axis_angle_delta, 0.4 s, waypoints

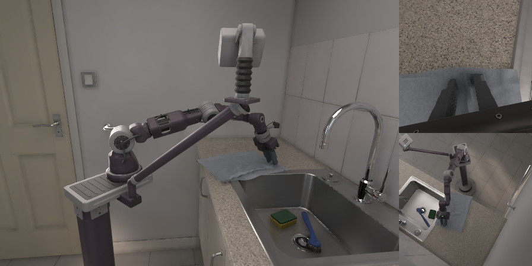R 729 -324 932, 45 -18 -88, -34 -94 2, 28. Camera -315 -684 1359, 76 60 -27, 62 -78 2

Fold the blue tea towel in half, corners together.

position: 0.0 0.0 -0.5; rotation: -0.50 -0.86 -0.10 0.2; gripper: 4.0
